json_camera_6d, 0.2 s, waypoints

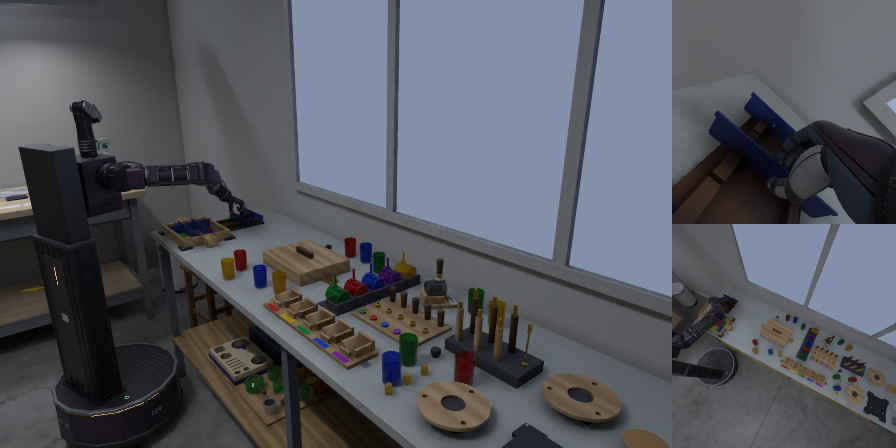R -479 -43 2378, 9 93 36, 79 -29 55, 20, tips 13 23 104, 20 55 105, 5 55 105, -8 34 55, -18 33 50. Base. Camera 732, -2 -95 -31
{"arm": {"position": [-0.479, -0.043, 2.378], "rotation": [-0.610, -0.235, 0.757, 0.787, -0.288, 0.545], "gripper": 0.020, "thumb": [0.013, 0.023, 0.104], "index": [0.020, 0.055, 0.105], "middle": [0.005, 0.055, 0.105], "ring": [-0.008, 0.034, 0.055], "little": [-0.018, 0.033, 0.050]}, "base": [0.000, 0.000, 0.000]}

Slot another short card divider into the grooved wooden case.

{"arm": {"position": [-0.479, -0.040, 2.378], "rotation": [-0.610, -0.235, 0.757, 0.787, -0.289, 0.545], "gripper": 0.011, "thumb": [0.013, 0.027, 0.104], "index": [0.020, 0.050, 0.105], "middle": [0.005, 0.050, 0.105], "ring": [-0.008, 0.034, 0.055], "little": [-0.017, 0.032, 0.049]}, "base": [0.000, 0.000, 0.000]}
